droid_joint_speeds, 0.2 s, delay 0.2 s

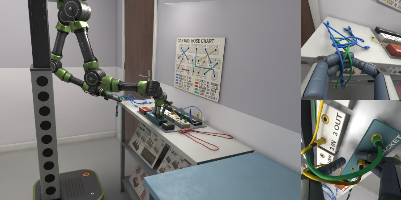R joints 36 10 80 57 -74 107, 542 -394 892, 21 25 -95, -83 -47 -30, 21, tips 0 -20 130, 12 17 130, -12 19 130. L joints -26 -26 94 114 -26 -6, 427 40 890, 90 -17 -40, -10 -98 19, 0, tips 0 4 129, 12 -2 131, -12 -3 130. Torso joints 744. Base. Camera -109 -1627 1334, 41 88 -24, 91 -41 3

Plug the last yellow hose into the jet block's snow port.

[0.03, -0.01, 0.03, 0.00, -0.04, 0.00, 0.75, 0.000, 0.000, 0.000, 0.000, 0.007, 0.002, 0.000, 0.000, 0.000, 0.00, 0.00, 0.00, 0.00, 0.00, 0.00, 1.00, 0.000, 0.000, 0.000, 0.000, 0.000, 0.000, 0.000, 0.000, 0.000, 0.000, 0.000, 0.000, 0.00]
